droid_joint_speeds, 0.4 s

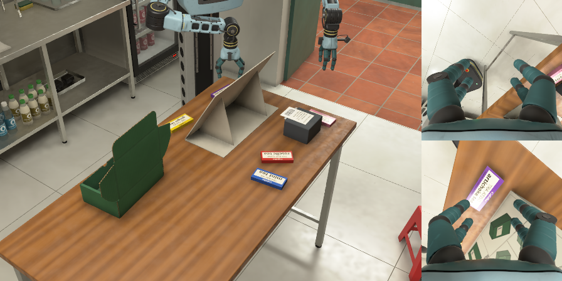R joints 83 32 -98 106 81 -80 14, 422 -77 895, 0 0 -100, 49 87 0, 71, tips 19 -44 131, 19 44 131, -19 44 131, -19 -44 131. L joints 94 62 -110 87 -87 69 1, 517 364 896, 6 -3 -100, 92 -39 7, 72, tips 19 44 131, 19 -44 131, -19 -43 131, -19 44 131. Torso joints 716. Base. Camera 2128 -912 1984, -73 32 -61, 40 92 0

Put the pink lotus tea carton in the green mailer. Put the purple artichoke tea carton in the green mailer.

[0.00, 0.00, 0.00, 0.00, 0.00, 0.00, 0.00, 0.36, 0.000, 0.000, 0.000, 0.000, 0.000, 0.000, 0.000, 0.000, 0.000, 0.000, 0.000, 0.000, 0.00, 0.00, 0.00, 0.00, 0.00, 0.00, 0.00, 0.35, 0.000, 0.000, 0.000, 0.000, 0.000, 0.000, 0.000, 0.000, 0.000, 0.000, 0.000, 0.000, 0.000, 0.081, 0.226, -0.627]
